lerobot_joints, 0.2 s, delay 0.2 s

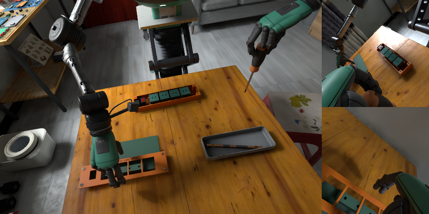R joints 53 41 -53 74 40 -51 31, 643 -264 731, 0 1 -100, 100 2 0, 82, tips 15 -1 124, 24 96 125, 6 95 125, -10 40 66, -21 39 59. L joints 120 71 -116 106 132 -65 -75, 440 224 928, 4 -4 -100, 12 99 -3, 24, tips 14 -27 124, 23 -65 125, 6 -67 126, -10 -43 56, -21 -38 54. Torso joints 218. Base. Camera 856 -110 1237, -64 1 -77, 13 99 -10
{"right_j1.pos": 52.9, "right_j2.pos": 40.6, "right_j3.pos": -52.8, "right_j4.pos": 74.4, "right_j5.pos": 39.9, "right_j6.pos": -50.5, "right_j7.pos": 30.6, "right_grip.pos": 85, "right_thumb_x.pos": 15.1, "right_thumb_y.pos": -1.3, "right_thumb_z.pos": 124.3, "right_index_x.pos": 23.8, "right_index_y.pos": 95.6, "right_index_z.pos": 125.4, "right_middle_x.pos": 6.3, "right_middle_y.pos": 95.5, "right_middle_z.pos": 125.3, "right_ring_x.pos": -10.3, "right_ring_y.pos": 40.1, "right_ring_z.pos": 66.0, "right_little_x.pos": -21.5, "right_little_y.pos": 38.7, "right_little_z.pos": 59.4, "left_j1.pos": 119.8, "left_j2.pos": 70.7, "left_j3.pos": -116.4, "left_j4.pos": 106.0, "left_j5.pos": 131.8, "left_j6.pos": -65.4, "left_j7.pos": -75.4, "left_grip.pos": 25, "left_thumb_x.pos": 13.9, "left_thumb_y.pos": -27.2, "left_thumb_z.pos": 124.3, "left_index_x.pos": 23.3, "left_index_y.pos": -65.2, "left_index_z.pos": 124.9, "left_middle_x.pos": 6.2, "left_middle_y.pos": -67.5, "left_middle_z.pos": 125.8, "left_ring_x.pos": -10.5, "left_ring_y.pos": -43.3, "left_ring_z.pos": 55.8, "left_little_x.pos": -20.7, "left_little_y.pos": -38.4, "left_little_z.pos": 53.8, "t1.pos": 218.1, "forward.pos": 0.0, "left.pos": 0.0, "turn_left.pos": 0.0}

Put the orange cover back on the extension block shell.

{"right_j1.pos": 52.6, "right_j2.pos": 39.9, "right_j3.pos": -53.6, "right_j4.pos": 72.7, "right_j5.pos": 39.1, "right_j6.pos": -49.2, "right_j7.pos": 31.0, "right_grip.pos": 85, "right_thumb_x.pos": 15.2, "right_thumb_y.pos": -1.9, "right_thumb_z.pos": 124.3, "right_index_x.pos": 23.8, "right_index_y.pos": 95.1, "right_index_z.pos": 124.6, "right_middle_x.pos": 6.3, "right_middle_y.pos": 95.8, "right_middle_z.pos": 125.6, "right_ring_x.pos": -10.1, "right_ring_y.pos": 40.2, "right_ring_z.pos": 66.3, "right_little_x.pos": -21.0, "right_little_y.pos": 38.7, "right_little_z.pos": 58.9, "left_j1.pos": 119.8, "left_j2.pos": 70.6, "left_j3.pos": -116.4, "left_j4.pos": 106.0, "left_j5.pos": 131.9, "left_j6.pos": -65.4, "left_j7.pos": -75.4, "left_grip.pos": 10, "left_thumb_x.pos": 16.9, "left_thumb_y.pos": -54.4, "left_thumb_z.pos": 115.1, "left_index_x.pos": 21.6, "left_index_y.pos": -53.6, "left_index_z.pos": 120.9, "left_middle_x.pos": 5.7, "left_middle_y.pos": -52.2, "left_middle_z.pos": 119.9, "left_ring_x.pos": -10.6, "left_ring_y.pos": -43.4, "left_ring_z.pos": 55.5, "left_little_x.pos": -19.8, "left_little_y.pos": -38.4, "left_little_z.pos": 54.0, "t1.pos": 218.1, "forward.pos": 0.0, "left.pos": 0.0, "turn_left.pos": 0.0}
